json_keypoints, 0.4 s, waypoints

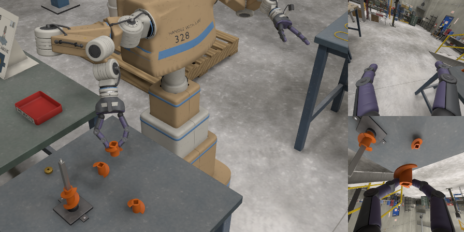R 274 -607 260, 49 -42 -77, 65 76 0, 23, tips 0 -21 145, 0 19 145. L 422 295 298, 86 -42 -29, -31 -88 36, 126, tips 0 75 146, 0 -74 147. Base. Camera 1057 -1205 1162, -51 58 -63, 75 66 -1
{"right": {"points": [214.9, -556.8, 351.4, 259.6, -623.5, 259.7, 287.4, -590.7, 259.6], "thumb": [0.0, -20.6, 144.7], "index": [0.0, 18.9, 145.0]}, "left": {"points": [318.6, 345.6, 333.3, 398.6, 230.4, 324.6, 444.4, 358.9, 272.1], "thumb": [0.0, 74.6, 146.0], "index": [0.0, -74.1, 146.5]}, "base": [0.0, 0.0, 0.000]}

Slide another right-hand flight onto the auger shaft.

{"right": {"points": [162.8, -671.3, 396.5, 178.6, -748.9, 305.2, 204.9, -738.0, 305.0], "thumb": [0.0, 0.8, 135.3], "index": [0.0, -13.2, 129.0]}, "left": {"points": [318.2, 345.5, 333.3, 398.2, 230.4, 324.6, 443.9, 358.8, 272.1]}, "base": [-0.1, -0.1, 0.000]}
